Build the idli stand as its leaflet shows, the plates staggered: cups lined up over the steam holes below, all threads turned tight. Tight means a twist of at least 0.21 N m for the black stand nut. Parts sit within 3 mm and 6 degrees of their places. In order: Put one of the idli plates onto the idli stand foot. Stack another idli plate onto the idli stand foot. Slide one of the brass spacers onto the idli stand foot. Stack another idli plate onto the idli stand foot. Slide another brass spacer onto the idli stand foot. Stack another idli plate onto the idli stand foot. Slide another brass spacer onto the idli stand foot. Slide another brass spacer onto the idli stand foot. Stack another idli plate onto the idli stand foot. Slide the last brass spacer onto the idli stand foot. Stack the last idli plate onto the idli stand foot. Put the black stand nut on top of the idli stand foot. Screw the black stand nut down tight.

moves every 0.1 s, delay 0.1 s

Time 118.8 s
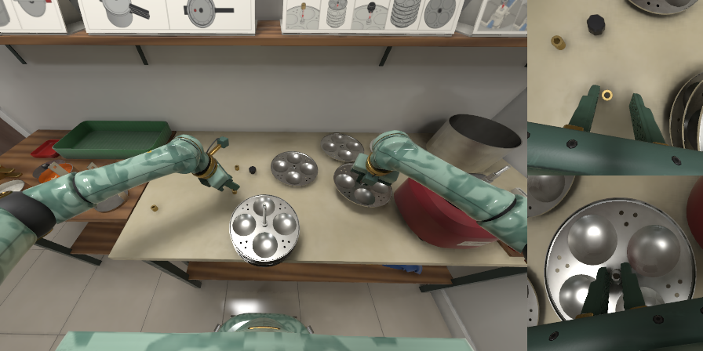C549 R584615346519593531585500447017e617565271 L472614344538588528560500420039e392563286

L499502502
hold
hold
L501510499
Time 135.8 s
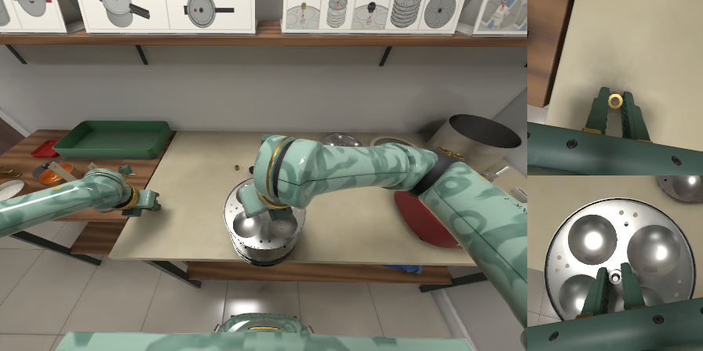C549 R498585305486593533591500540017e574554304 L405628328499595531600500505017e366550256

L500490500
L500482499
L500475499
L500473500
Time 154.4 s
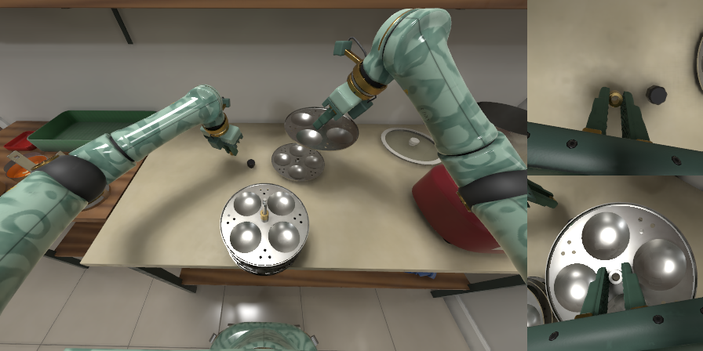C549 R532561350466588533568499573018e596554293 L471598366514595527589500455016e413555300

R465484454499482501500
R466487452499482500500
R467491450499482500500
R467494449500481500500
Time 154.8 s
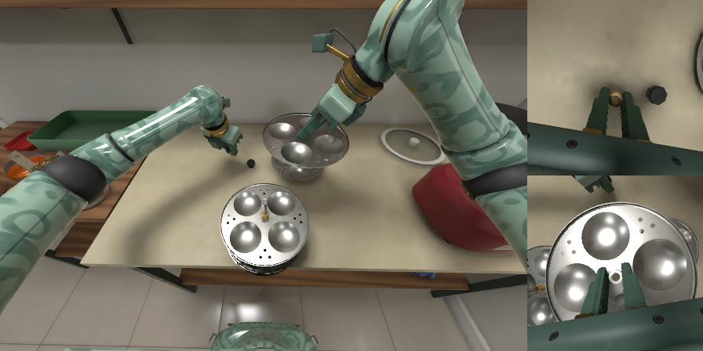C549 R520555333459588524550500586018e595549295 L471598366514595527589500455016e413555300

R468497448500481500500
R469499448499482500500e482499509
R470499448499482500500e479500509
R472500451499483500500e477500509
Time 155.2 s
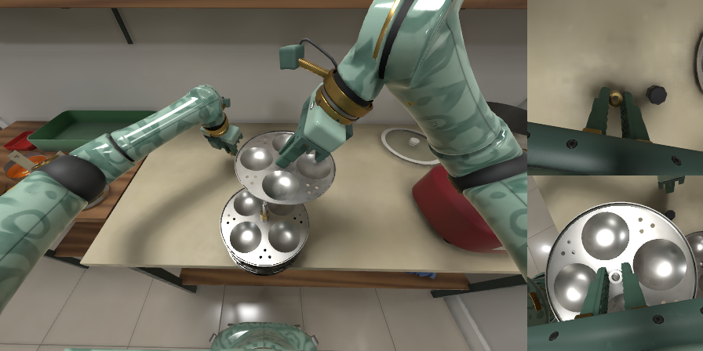C549 R507554312455588513526499597018e590547298 L471598366514595527589500455016e413555300

R479503462499487500500
R487508476500492500500
R494513489500496501500
R498514496
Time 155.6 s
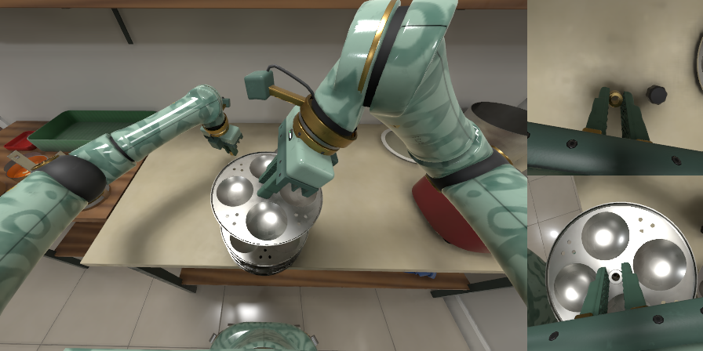C549 R497556296453588504507500600018e582548301 L471598366514595527589500455016e413555300

R500508499
R500502499
hold
hold
R500500499
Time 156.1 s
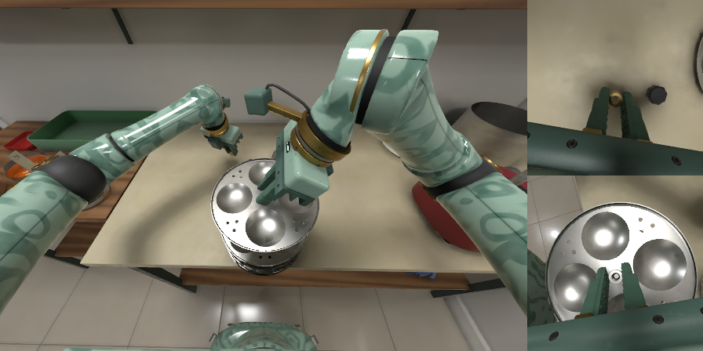C549 R497560295453588503506500600018e582553300 L471598366514595527589500455016e413555300

R499501499
R499503499
R500504499
R501505499
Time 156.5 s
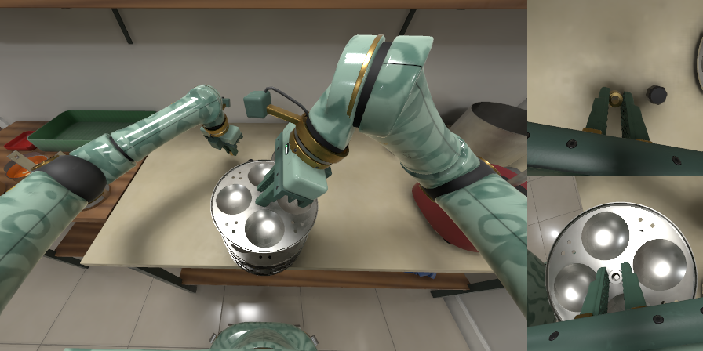C549 R497561295453588503506500600018e582554300 L471598366514595527589500455016e413555300

R500506499
R500507499
R500508499
R500507500
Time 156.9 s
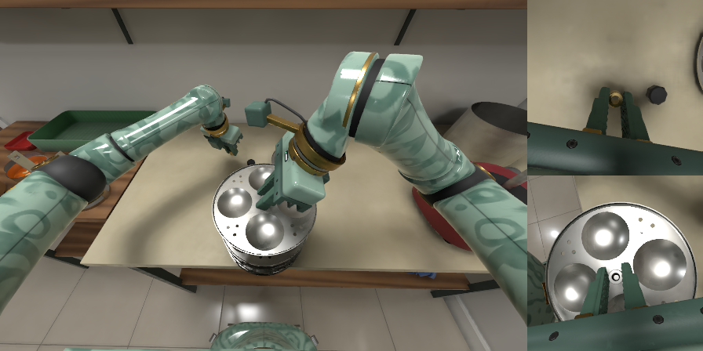C549 R497564295453588503506500600018e582556299 L471598366514595527589500455016e413555300

R500505499
R500503499
hold
hold
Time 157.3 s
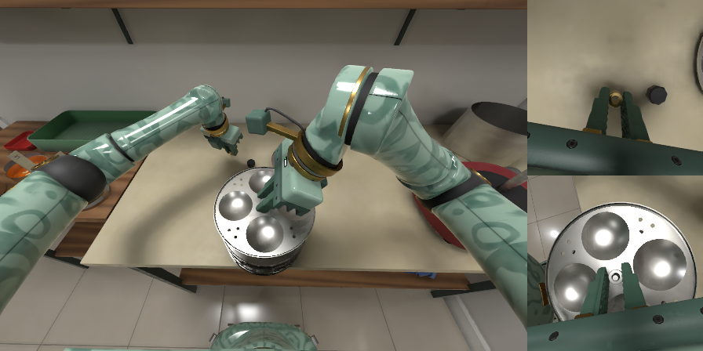C549 R497566295453588503506500600018e582559298 L471598366514595527589500455016e413555300

hold
R500506500
R500514500
R500515499
R500512499
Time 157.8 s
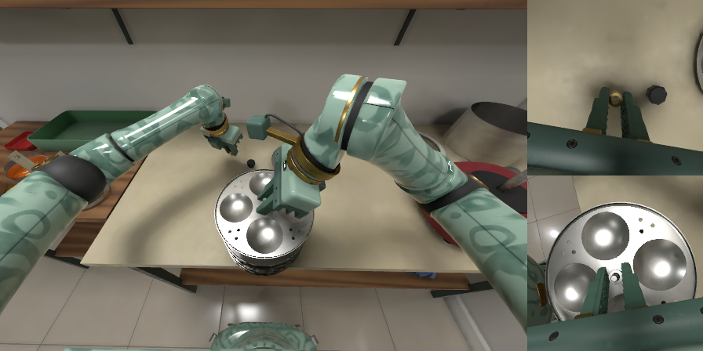C549 R497569295453588503506500600018e583562296 L471598366514595527589500455016e413555300

R500509499
R500507499500500500522
hold
R500501499
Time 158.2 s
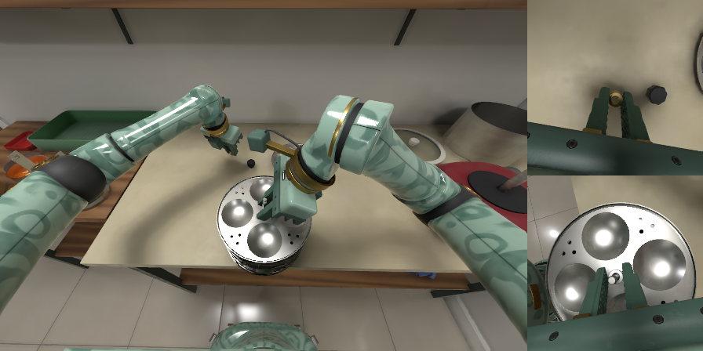C549 R497574295453588503506500600035e583566294 L471598366514595527589500455016e413555300

hold
R500498500
R502488499e499491505
R504478499500501499500e501481509
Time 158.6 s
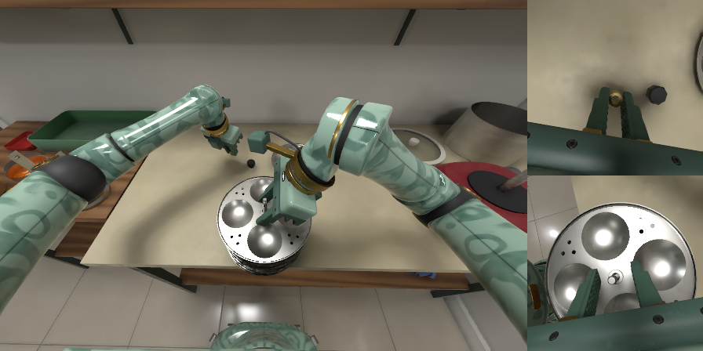C549 R497574295453588503506500600040e583566294 L471598366514595527589500455016e413555300

R512479501499507499500
R520486506498514499500
R519494517498517499500
R511498529499518498500
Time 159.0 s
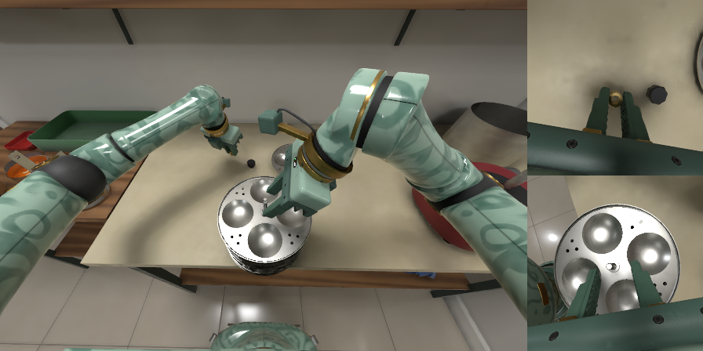C549 R502567297454589507517501599040e587558296 L471599366514595527589499455016e413555300

R505501536498518498500
R503502538498518498500
R503503538499518499500e494498504
R503503538499518499500e493499504
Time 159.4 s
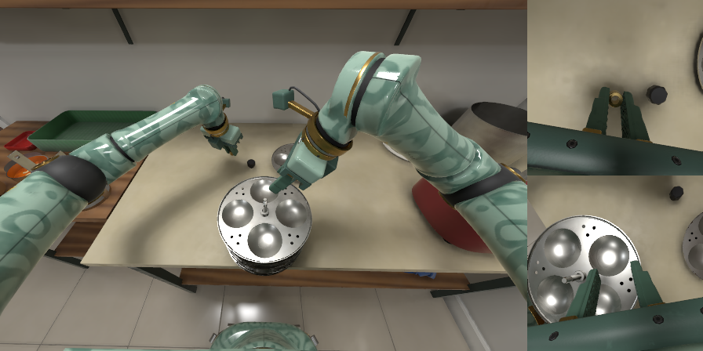C549 R505567311460590515542504590040e590554296 L471599366514595527589500455016e413555300

R504505537499519499500e493499503
R505507536499519498500
R507509534499518498500
R509511534499518499500
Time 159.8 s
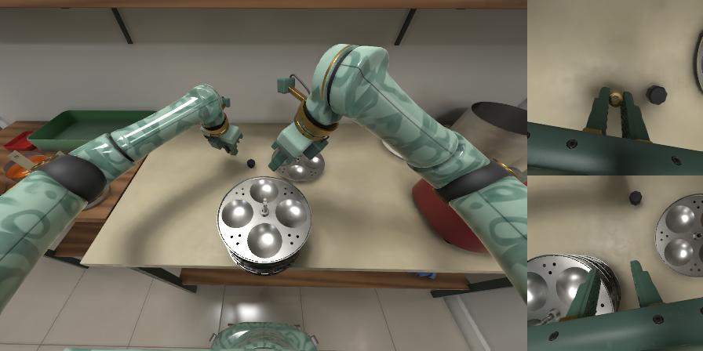C549 R507569327467592523565504576040e587553298 L471598366514595527589500455016e413555300

R511514532499518499500
R513516530499518498500
R514518529499518498500
R515520528499518499500
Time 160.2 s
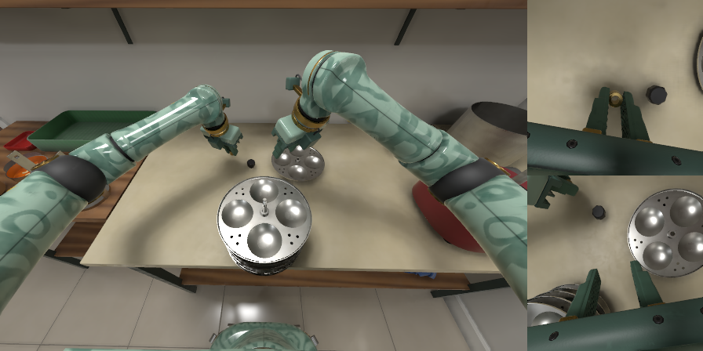C549 R512575341477593528583504555040e585554298 L471598366514595527589500455016e413555300

R517522527499519499500
R518522526499519498500e494510499
R518522526499518498500
R518522525499518498500
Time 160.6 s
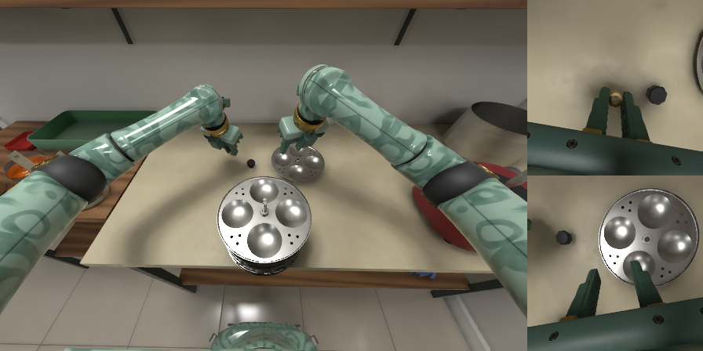C549 R518583352486594531594503534040e583557298 L471598366514595527589500455016e413555300

R518522525499518498500
R517521524499517499500
R512516518500513499500
R508511511500509499500
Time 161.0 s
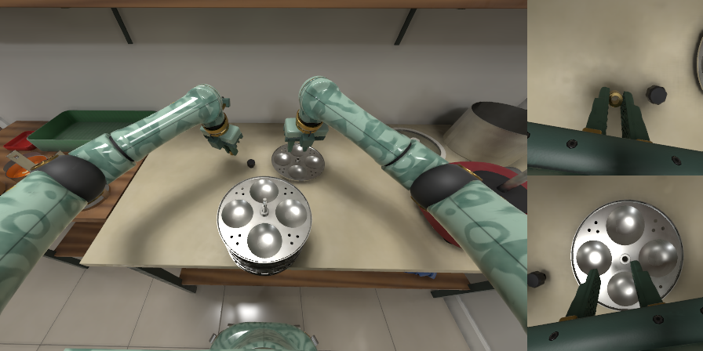C549 R526593364497595531600501505040e579558299 L471598366514595527589500455016e413555300

R504505505
hold
hold
hold
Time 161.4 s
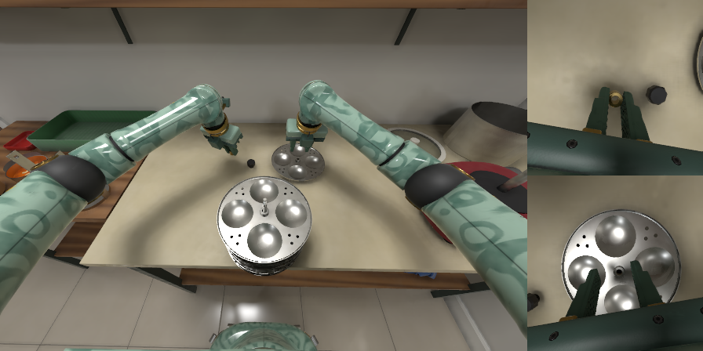C549 R529596367501595530600500497040e577559299 L471598366514595527589500455016e413555300

L503494493500502500500
L506488484500504500500
L510481473501507500500
L514475465500509500500
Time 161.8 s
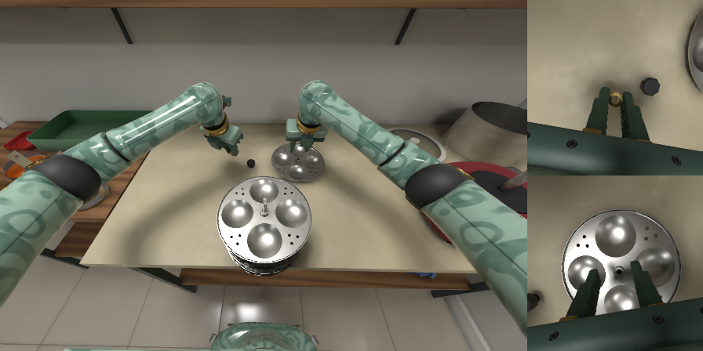C549 R529597367501595531600500497040e578559299 L473596363515595527588500453016e412554300

L516471460499510500500
L516471459499510500500
L516470457499511501500
L517470457499511501500
